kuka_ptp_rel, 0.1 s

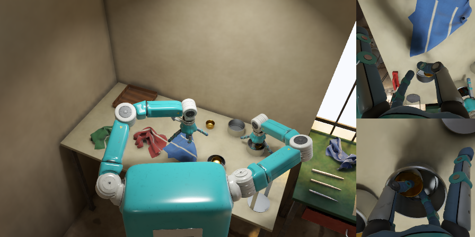R joints 73 84 -81 99 -92 70 72, 474 -460 34, 9 -9 -99, -76 63 -12, 15, tips 0 -13 123, 92 0 112, 0 15 124, -92 0 112. L joints 116 19 -81 81 -68 85 95, 397 -72 198, 0 0 -100, 98 18 0, 13, tips 0 13 123, 96 0 109, 0 -13 123, -96 0 109. Torso joints 335. Base. Camera -710 22 1460, 71 -3 -71, -4 -100 0

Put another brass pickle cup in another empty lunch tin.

R: GRIP(11.8)
R: SET_middle({middle_x 0.0, middle_y -1.4, middle_z -0.7})
L: GRIP(12.4)
